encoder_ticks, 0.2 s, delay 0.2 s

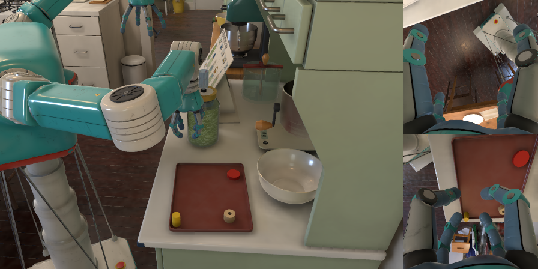R joints 76 78 -63 116 99 -91 129, 408 -316 1049, 0 0 -100, 28 -96 0, 41, tips 0 -27 123, 27 0 123, 0 28 123, -27 0 123. L joints 119 45 -79 87 -58 98 -21, 420 91 1231, 0 0 -100, 0 -100 0, 126, tips 0 73 123, 73 0 123, 0 -73 123, -73 0 123. Torso joints 473. Base. Camera 116 -1025 1530, 36 76 -54, 91 -42 0
2911,2934,1329,3362,3178,1008,3510,41,0,-27,123,27,0,123,0,28,123,-27,0,123,3403,2561,1145,3034,1393,3162,1808,126,0,73,123,73,0,123,0,-73,123,-73,0,123,473,0,0,2048

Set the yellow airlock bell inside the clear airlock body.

2781,3108,1324,3458,3152,1121,3412,41,0,-26,123,27,0,123,0,27,123,-27,0,123,3403,2561,1145,3035,1393,3162,1808,126,0,73,123,73,0,123,0,-73,123,-73,0,123,473,0,0,2048
